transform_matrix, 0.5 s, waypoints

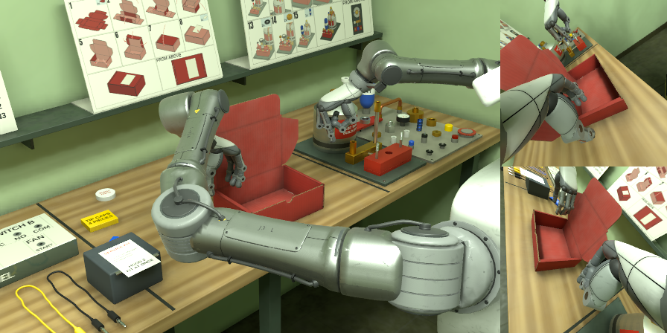R 661 -267 952, 0 0 -100, 74 67 0, 0, tips 23 48 87, 19 51 134, 7 47 80, -11 43 72. L 715 62 914, 0 3 -100, -4 100 3, 59, tips 12 -14 134, 25 -90 135, 7 -88 135, -11 -89 132. Base. Camera -261 893 1573, 66 -62 -43, -69 -72 -2
right matrix: -0.668 0.744 -0.002 0.661 0.744 0.668 0.003 -0.267 0.004 0.000 -1.000 0.952; gripper: 0.000; thumb: 0.023 0.048 0.087; index: 0.019 0.051 0.134; middle: 0.007 0.047 0.080; ring: -0.011 0.043 0.072
left matrix: -0.999 -0.039 0.003 0.715 -0.039 0.999 0.034 0.062 -0.004 0.034 -0.999 0.914; gripper: 0.059; thumb: 0.012 -0.014 0.134; index: 0.025 -0.090 0.135; middle: 0.007 -0.088 0.135; ring: -0.011 -0.089 0.132
base: 0.000 0.000 0.000

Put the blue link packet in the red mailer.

right matrix: -0.668 0.744 -0.001 0.661 0.744 0.668 0.002 -0.267 0.002 0.001 -1.000 0.952; thumb: 0.022 0.047 0.087; index: 0.019 0.051 0.135; middle: 0.007 0.047 0.081
left matrix: -0.806 -0.591 -0.003 0.687 -0.591 0.806 0.008 0.121 -0.003 0.008 -1.000 0.946; gripper: 0.060; thumb: 0.012 -0.013 0.134; index: 0.025 -0.089 0.135; middle: 0.007 -0.089 0.135; ring: -0.011 -0.090 0.132
